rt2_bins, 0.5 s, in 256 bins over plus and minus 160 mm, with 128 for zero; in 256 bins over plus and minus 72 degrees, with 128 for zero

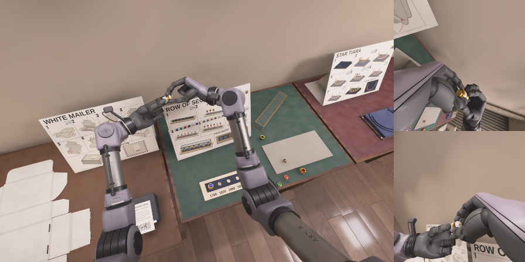R 657 -56 379, 3 92 -39, 95 10 29, 11, tips 15 34 124, 22 61 125, 5 60 125, -12 43 56, -28 40 51. L 659 -29 367, 0 -92 39, -71 27 64, 17, tips 16 -31 124, 22 -64 125, 5 -63 125, -12 -42 56, -28 -40 51. Base. Head -17 60. Camera 223 -20 877, 47 -15 -87, -30 -96 0

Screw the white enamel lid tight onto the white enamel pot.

0 128 129 128 121 186 98 255 128 127 128 128 128 128 128 129 128 128 128 128 128 128 128 127 128 128 122 84 149 251 129 125 127 128 131 127 128 131 127 128 128 128 128 127 128 128 128 128 128 128
